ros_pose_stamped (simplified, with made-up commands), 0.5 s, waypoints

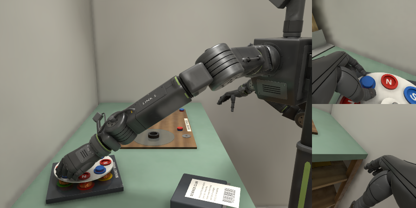R 430 -146 13, 20 29 -93, 98 -5 20, 81, tips 13 -10 103, 18 89 104, 3 90 105, -11 90 102, -24 88 86. L 240 829 57, 62 12 -78, 18 -98 -1, 20, tips 13 -16 105, 13 -61 106, 6 -37 55, -8 -36 49, -19 -34 44. Base. Camera -411 1044 430, 75 -61 -27, -63 -77 -1
right_pose: {position: {x: 0.4301, y: -0.1463, z: 0.0134}, orientation: {x: -0.703, y: -0.687, z: -0.178, w: 0.033}}
right_gripper: {position: 0.0806}
right_thumb: {thumb_x: 0.0125, thumb_y: -0.0104, thumb_z: 0.1033}
right_index: {index_x: 0.0177, index_y: 0.0890, index_z: 0.1043}
right_middle: {middle_x: 0.0033, middle_y: 0.0896, middle_z: 0.1053}
right_ring: {ring_x: -0.0105, ring_y: 0.0899, ring_z: 0.1022}
right_little: {little_x: -0.0237, little_y: 0.0879, little_z: 0.0858}
left_pose: {position: {x: 0.2402, y: 0.8293, z: 0.0567}, orientation: {x: -0.939, y: -0.083, z: -0.332, w: 0.034}}
left_gripper: {position: 0.0205}
left_thumb: {thumb_x: 0.0131, thumb_y: -0.0159, thumb_z: 0.1047}
left_index: {index_x: 0.0126, index_y: -0.0612, index_z: 0.1056}
left_middle: {middle_x: 0.0057, middle_y: -0.0367, middle_z: 0.0553}
left_ring: {ring_x: -0.0081, ring_y: -0.0355, ring_z: 0.0485}
left_little: {little_x: -0.0187, little_y: -0.0344, little_z: 0.0438}
base: {forward: 0.0000, left: 0.0000, turn_left: 0.000}

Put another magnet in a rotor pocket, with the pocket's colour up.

right_pose: {position: {x: 0.4300, y: -0.1464, z: 0.0135}, orientation: {x: -0.703, y: -0.687, z: -0.178, w: 0.033}}
left_pose: {position: {x: 0.2402, y: 0.8294, z: 0.0780}, orientation: {x: -0.944, y: -0.084, z: -0.317, w: 0.031}}
left_gripper: {position: 0.0206}
left_thumb: {thumb_x: 0.0131, thumb_y: -0.0166, thumb_z: 0.1047}
left_index: {index_x: 0.0126, index_y: -0.0624, index_z: 0.1056}
left_middle: {middle_x: 0.0057, middle_y: -0.0371, middle_z: 0.0613}
left_ring: {ring_x: -0.0081, ring_y: -0.0340, ring_z: 0.0542}
left_little: {little_x: -0.0177, little_y: -0.0334, little_z: 0.0488}
